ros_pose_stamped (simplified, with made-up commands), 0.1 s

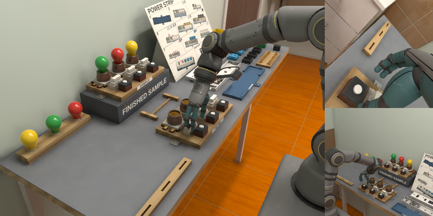R 414 15 68, 1 -1 -100, 5 100 -1, 54, tips 12 6 105, 20 73 105, 5 73 105. Base. Camera 119 680 578, 44 -71 -54, -85 -53 0
pose: {position: {x: 0.4137, y: 0.0150, z: 0.0683}, orientation: {x: 0.027, y: 1.000, z: -0.005, w: 0.005}}
gripper: {position: 0.0538}
thumb: {thumb_x: 0.0124, thumb_y: 0.0063, thumb_z: 0.1047}
index: {index_x: 0.0197, index_y: 0.0728, index_z: 0.1053}
middle: {middle_x: 0.0052, middle_y: 0.0726, middle_z: 0.1053}
base: {forward: 0.0000, left: 0.0000, turn_left: 0.000}

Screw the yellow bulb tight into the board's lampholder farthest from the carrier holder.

pose: {position: {x: 0.4619, y: 0.0491, z: 0.0860}, orientation: {x: 0.144, y: 0.990, z: -0.002, w: 0.002}}
gripper: {position: 0.0559}
thumb: {thumb_x: 0.0125, thumb_y: 0.0051, thumb_z: 0.1047}
index: {index_x: 0.0197, index_y: 0.0737, index_z: 0.1053}
middle: {middle_x: 0.0052, middle_y: 0.0736, middle_z: 0.1053}
base: {forward: -0.0001, left: -0.0001, turn_left: 0.000}
